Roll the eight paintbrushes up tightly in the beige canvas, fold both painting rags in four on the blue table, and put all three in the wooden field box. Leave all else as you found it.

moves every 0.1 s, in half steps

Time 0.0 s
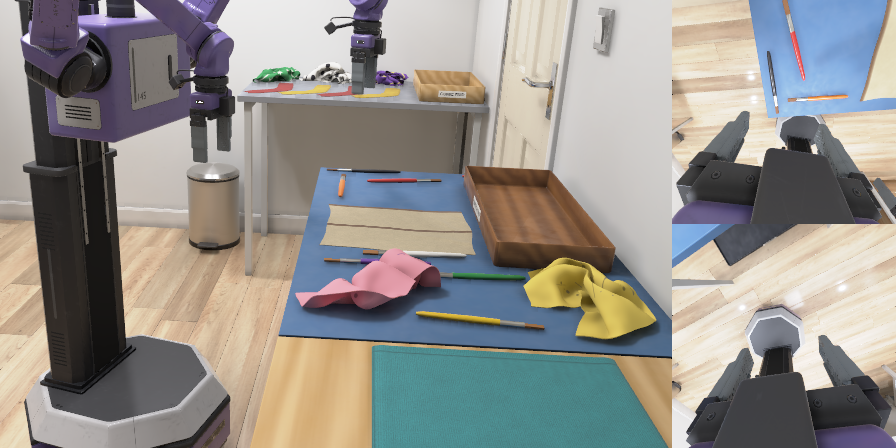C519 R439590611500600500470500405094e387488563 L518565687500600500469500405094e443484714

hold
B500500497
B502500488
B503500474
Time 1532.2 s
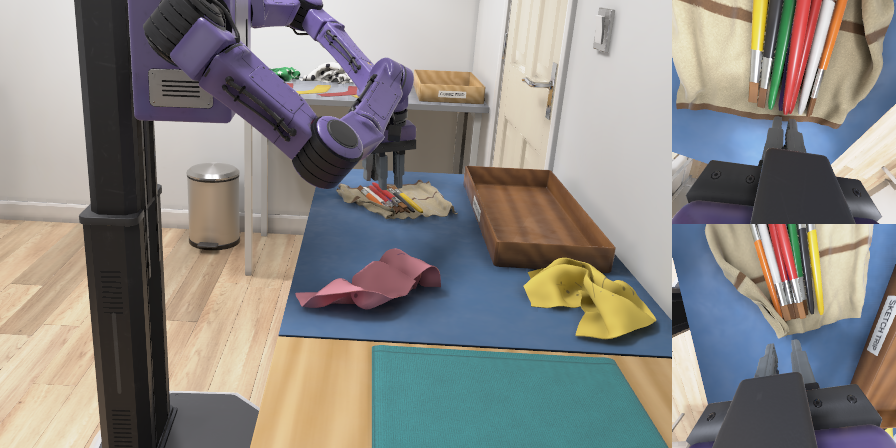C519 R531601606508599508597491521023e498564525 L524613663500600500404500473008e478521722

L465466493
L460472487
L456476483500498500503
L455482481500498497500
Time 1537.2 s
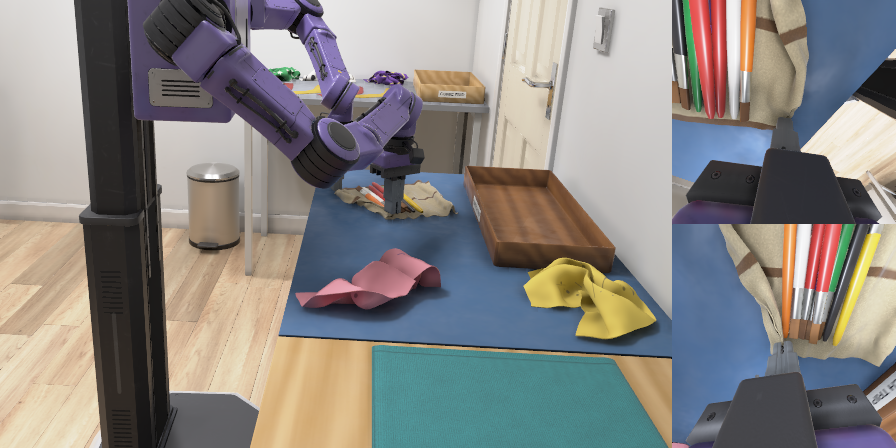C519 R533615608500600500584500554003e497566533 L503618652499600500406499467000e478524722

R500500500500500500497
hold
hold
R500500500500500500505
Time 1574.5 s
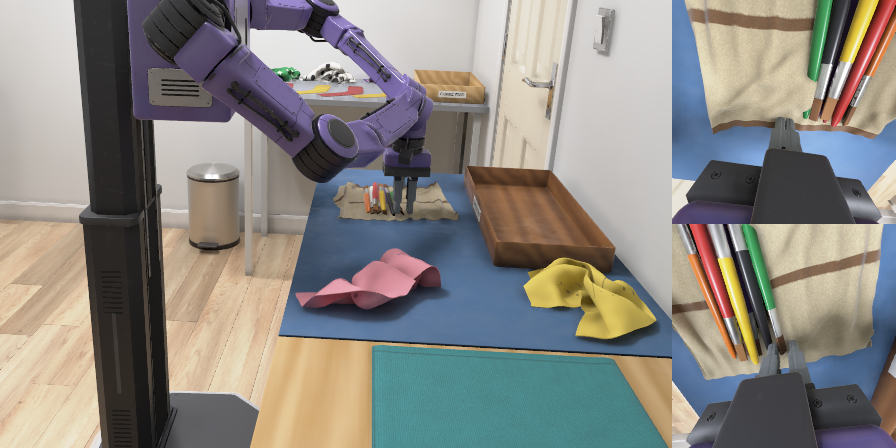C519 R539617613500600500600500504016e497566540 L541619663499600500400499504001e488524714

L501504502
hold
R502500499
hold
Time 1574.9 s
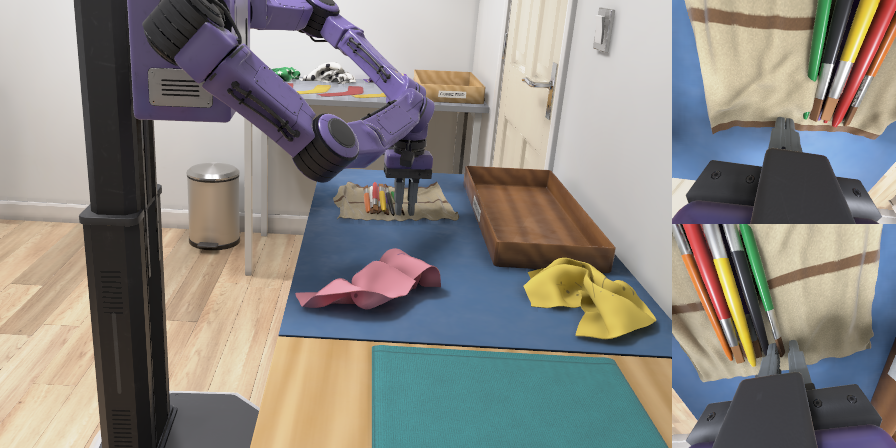C519 R540618613500600500600500504016e497566541 L542619663500600500400500504001e488524714

hold
hold
hold
R500500500500500500496
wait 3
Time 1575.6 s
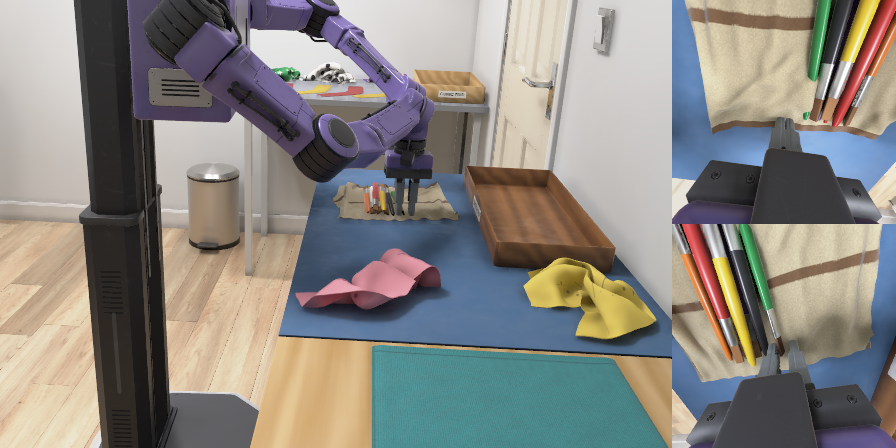C519 R540618613500600500600500504016e497566540 L542619663500600500400500504001e488524714

hold
hold
R498500501500500500497
hold
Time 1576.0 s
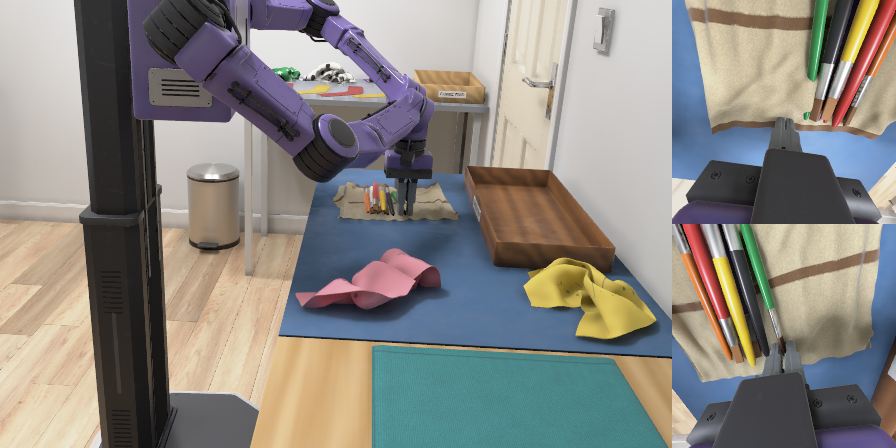C519 R540618613500600500600500504009e497566540 L542619663500600500400500504001e488524714

hold
R497500500
hold
hold
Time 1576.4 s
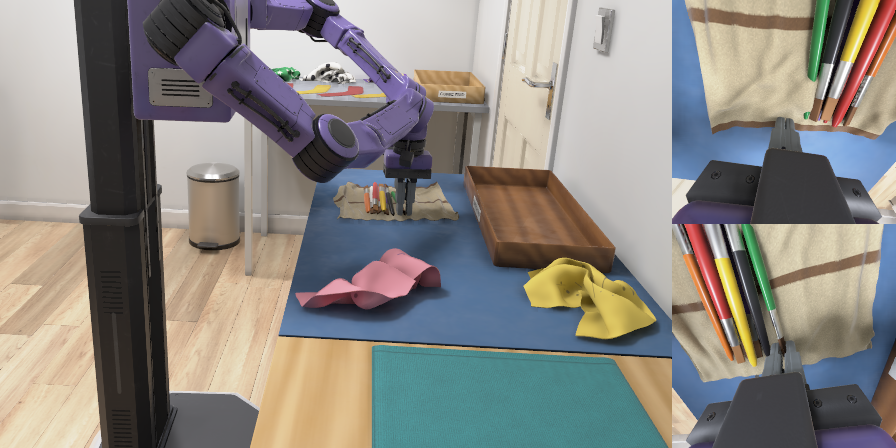C519 R540618613500600500600500504009e497566540 L542619663500600500400500504001e488524714

R500500500500500500503
R500500500500500500503
R500500500500500500497
hold
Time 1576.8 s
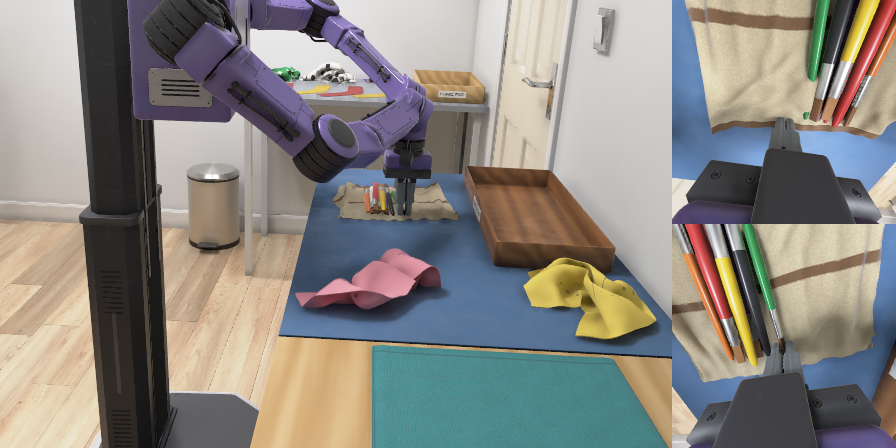C519 R540618613500600500600500504007e497566540 L542619663500600500400500504001e488524714

R500500500500500500497
hold
hold
hold
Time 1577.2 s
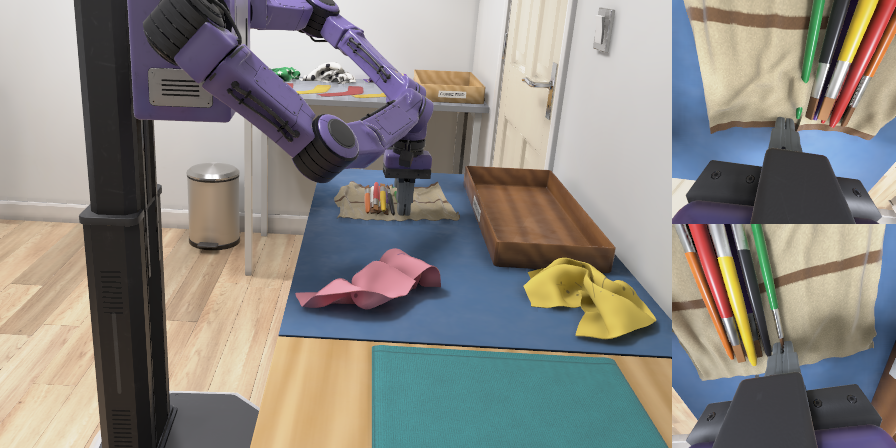C519 R539618613500600500600500504003e497566540 L542619663500600500400500504001e488524714

hold
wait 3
R499500498
R500500497
R499500493
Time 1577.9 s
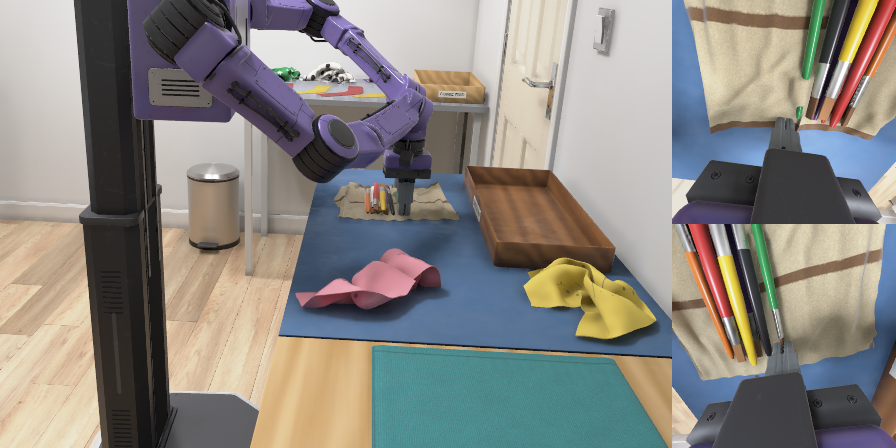C519 R539618612500600500600500504003e497566540 L542619663500600500400500504001e488524714

R501500489
R500498484
R501498483
R501500480
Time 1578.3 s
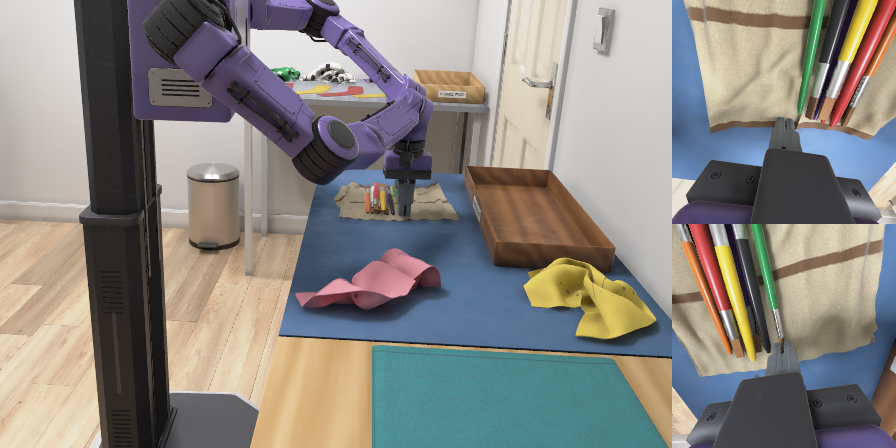C519 R539617610500600501600500504003e497566538 L542619663500600500400500504001e488524714

R501500480e495506486
R501500480e495508486
R500500479e495506486
R502500477e497504484
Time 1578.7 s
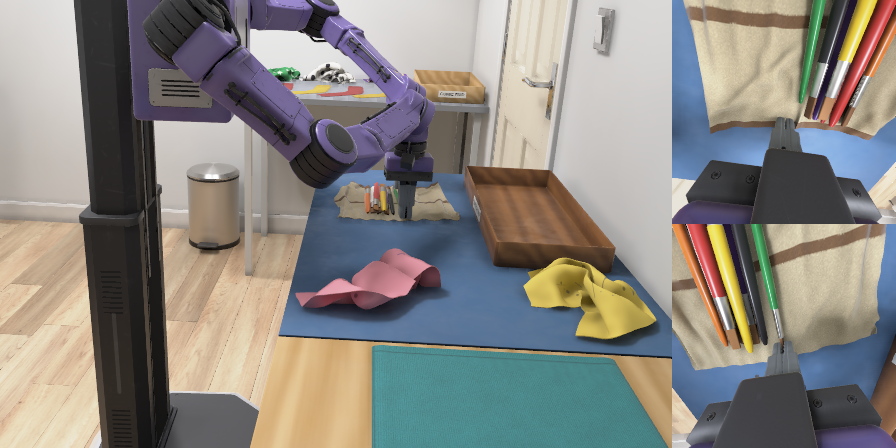C519 R540618607500600500600500504003e496567535 L542619663500600500400500504001e488524714

R501498480
R501498480
R501498480
R501500480
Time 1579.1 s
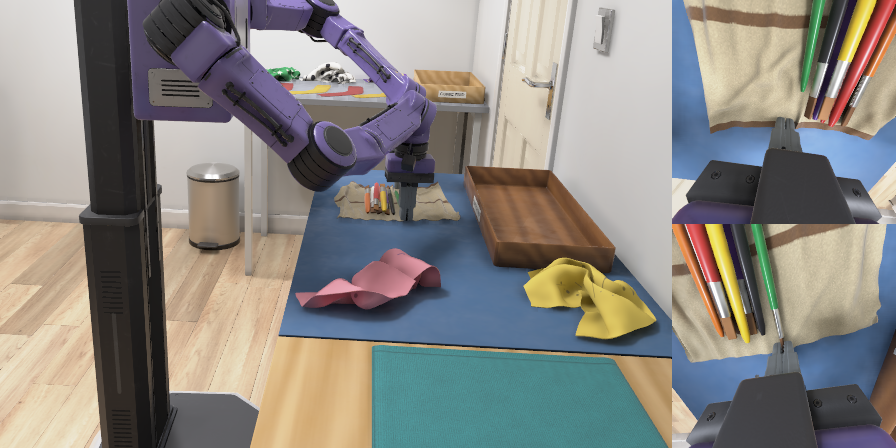C519 R540617603500600501600500504003e496567532 L542619663500600500400500504001e488524714

R501500480
R502500477
R501498480
R501498480
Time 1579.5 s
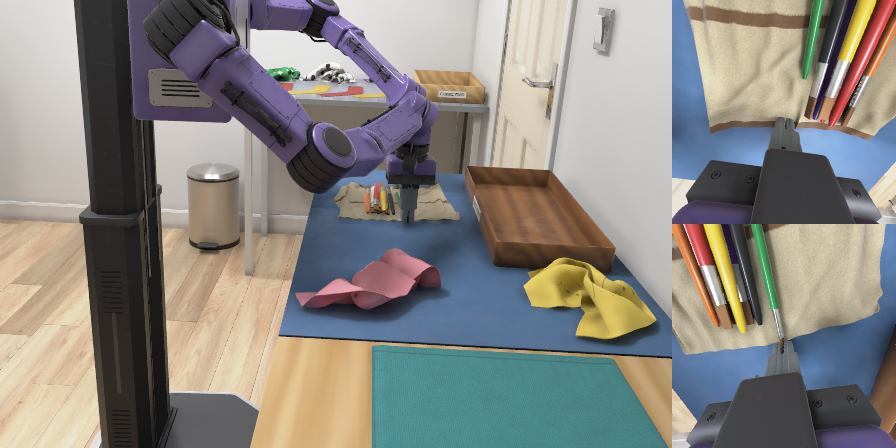C519 R540617600500600501600500504003e495567529 L542619663500600500400500504001e488524714

R501500480e494504487
R501500483
R501500483
hold
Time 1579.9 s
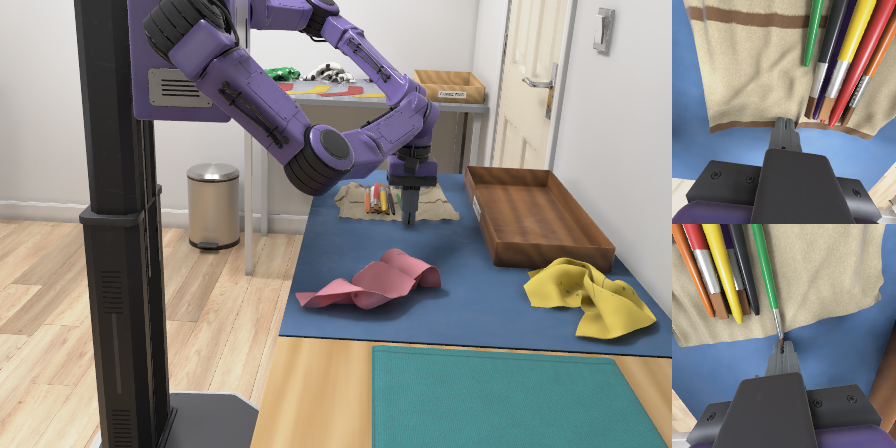C519 R540617597500600501600500504003e494568526 L542619663500600500400500504001e488524714

R501500492
hold
hold
hold
R500498500 L498498501
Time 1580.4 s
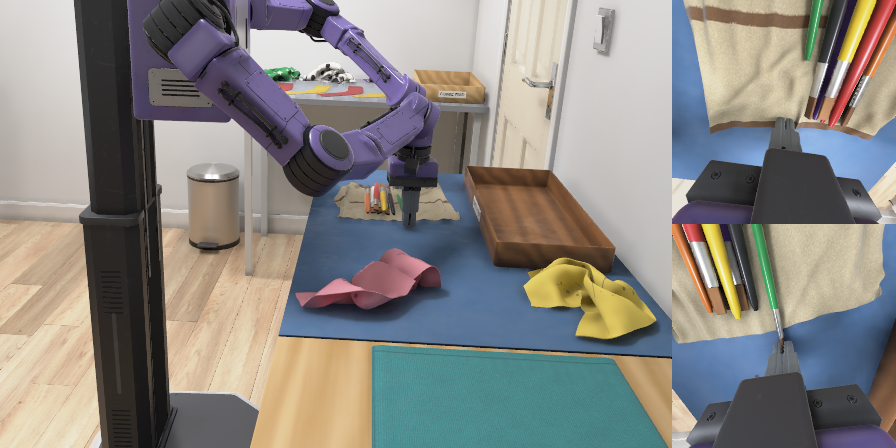C519 R540617596500600500600500504003e494568525 L542619663500600500400500504001e488524714

R500496500 L498496501
R500492500 L497488503498500501500
R498490501 L497482503496500501506
R498484501500502500500 L493474504493500501500
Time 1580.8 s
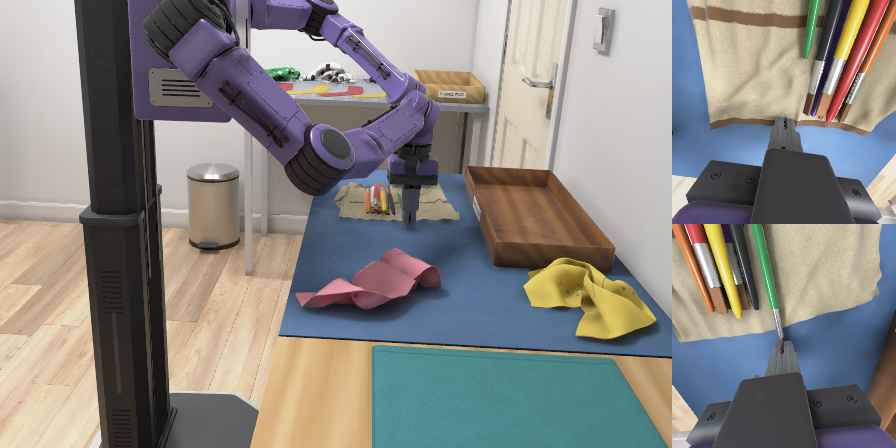C519 R540616596500600500600500504003e495567525 L541617664499600499400499504004e487523715

R497482505 L489470502493498501506
R495480507500504500500 L481468503493498501500
R495480510e504498507 L477468501493498501500
R494482511500504500500 L472470501493498501500
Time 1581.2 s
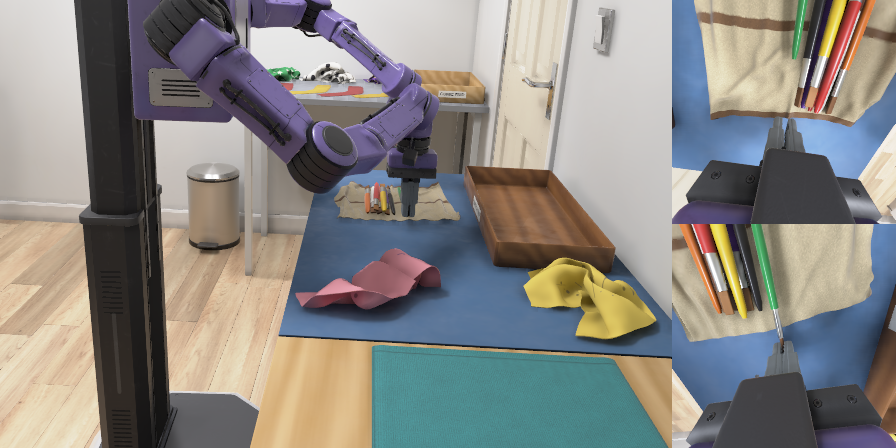C519 R540613597500600500600500502003e496566525 L539612664499600495400499503007e483521718

R493484514 L470472499493498501503
R492486515500504500500 L468476496493498501500
R492488518 L468480496493500501500
R492490518500504500500 L465482496493500501500e465506520
